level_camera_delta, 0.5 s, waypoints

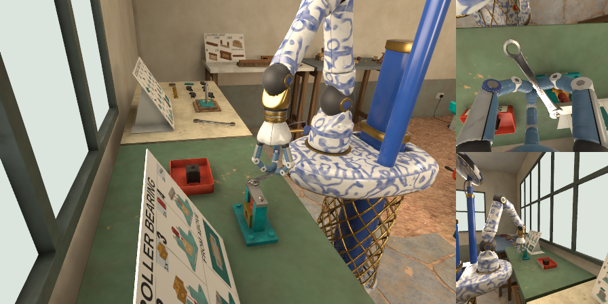R 134 403 667, 4 100 -8, -34 -6 -94, 7, tips 0 -8 133, 17 10 133, -6 3 132. Base. Camera 508, 1 46 89, 100 -2 0

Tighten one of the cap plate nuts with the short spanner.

R526500458500565499493t500503498i494496496m505498496 B500500500
